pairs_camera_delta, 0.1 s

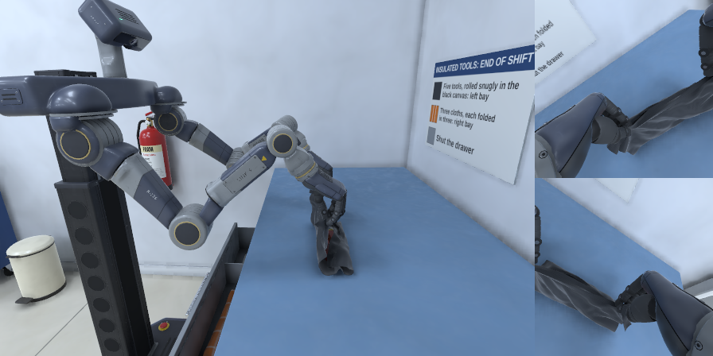R 155 98 724, 4 91 42, 99 0 -11, 0, tips 15 43 124, 23 49 125, 4 49 126, -12 47 122, -27 49 109. L 168 47 910, 2 98 18, -99 0 11, 0, tips 13 -40 126, 21 -50 126, 4 -51 127, -13 -47 122, -28 -49 109. Base. Camera 1282, -4 -95 -30

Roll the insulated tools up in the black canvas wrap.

R: position x=+17 y=+4 z=-1 rotation rx=+0.1 ry=-0.2 rz=+0.5 thumb thumb_x=+2 thumb_y=+20 thumb_z=-8 index index_x=-3 index_y=-11 index_z=-5 middle middle_x=+1 middle_y=-7 middle_z=-3 ring ring_x=+0 ring_y=+1 ring_z=+0 little little_x=+0 little_y=+0 little_z=+0 | L: position x=+17 y=+4 z=-1 rotation rx=+0.1 ry=-0.2 rz=+0.5 thumb thumb_x=+3 thumb_y=-15 thumb_z=-5 index index_x=-1 index_y=+9 index_z=-3 middle middle_x=+1 middle_y=+7 middle_z=-3 ring ring_x=+0 ring_y=-1 ring_z=+0 little little_x=+0 little_y=+0 little_z=+0 | base forward=+0 left=+0 turn_left=+0.0
